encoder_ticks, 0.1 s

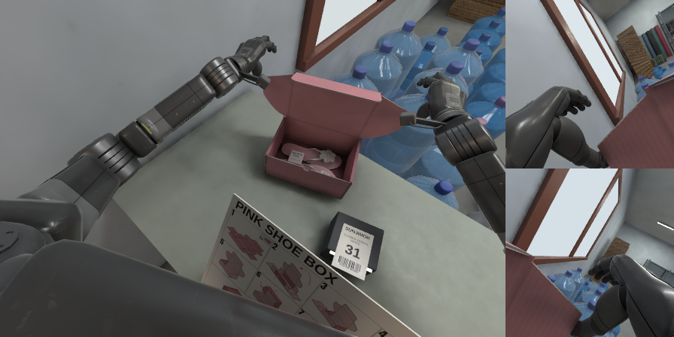R joints 39 38 -39 92 1 -38 59, 658 -245 239, 64 11 -76, 77 -8 64, 84, tips 14 -3 124, 21 96 126, 4 96 125, -13 97 122, -27 94 107. L joints 47 30 -44 80 13 -28 45, 697 172 240, 61 -23 -76, -77 7 -64, 84, tips 13 3 125, 21 -96 125, 5 -97 126, -12 -97 122, -28 -97 106. Torso joints 367. Base. Head 17 56. Camera 63 20 666, 53 16 -83, 29 -96 0
2491,2485,1604,3095,2060,1618,2719,84,14,-3,124,21,96,126,4,96,125,-13,97,122,-27,94,107,2581,2393,1552,2955,2197,1727,2560,84,13,3,125,21,-96,125,5,-97,126,-12,-97,122,-28,-97,106,367,0,0,2048,2243,2687

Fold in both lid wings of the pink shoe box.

2474,2490,1601,3125,2024,1608,2749,84,15,-2,124,21,96,126,4,96,125,-13,96,122,-27,97,106,2550,2393,1572,2993,2163,1716,2573,85,15,2,124,21,-96,125,5,-97,126,-12,-96,122,-27,-97,106,367,0,0,2048,2243,2687
